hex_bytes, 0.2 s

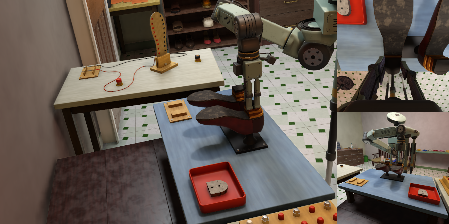R 186 587 1079, 0 100 0, -17 0 99, 39. Base. Camera 757, -7 48 87, 99 13 0

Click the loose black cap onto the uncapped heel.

80080080080080080097A800800800
